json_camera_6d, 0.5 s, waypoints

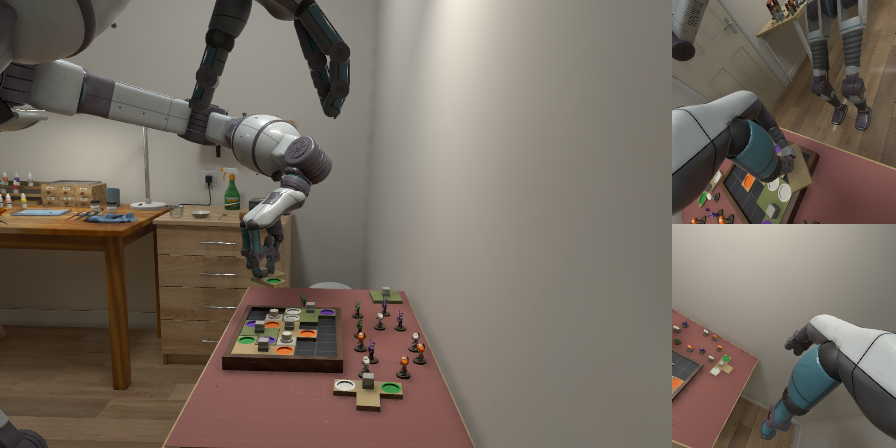R -76 -137 513, -3 98 19, 100 3 1, 119, tips 21 -14 152, 30 130 154, 6 130 155. L -153 90 993, -2 99 16, 62 -12 78, 3, tips 21 -41 153, 24 -75 155, 9 -54 87. Base. Camera 1181, 3 -98 -19
{"right": {"position": [-0.076, -0.137, 0.513], "rotation": [-0.006, -0.192, 0.981, 0.999, 0.032, 0.013], "gripper": 0.119, "thumb": [0.021, -0.014, 0.152], "index": [0.030, 0.130, 0.154], "middle": [0.006, 0.130, 0.155]}, "left": {"position": [-0.153, 0.090, 0.993], "rotation": [-0.785, -0.118, 0.608, 0.619, -0.117, 0.777], "gripper": 0.003, "thumb": [0.021, -0.041, 0.153], "index": [0.024, -0.075, 0.155], "middle": [0.009, -0.054, 0.087]}, "base": [0.000, 0.000, 0.000]}

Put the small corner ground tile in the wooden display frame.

{"right": {"position": [-0.076, -0.137, 0.513], "rotation": [-0.007, -0.191, 0.982, 0.999, 0.034, 0.013], "gripper": 0.119, "thumb": [0.021, -0.014, 0.152], "index": [0.030, 0.130, 0.154], "middle": [0.006, 0.130, 0.155]}, "left": {"position": [-0.159, 0.097, 0.978], "rotation": [-0.207, -0.169, 0.964, 0.977, 0.008, 0.211], "gripper": 0.000, "thumb": [0.021, -0.045, 0.152], "index": [0.024, -0.072, 0.154], "middle": [0.009, -0.054, 0.087]}, "base": [0.000, 0.000, 0.000]}
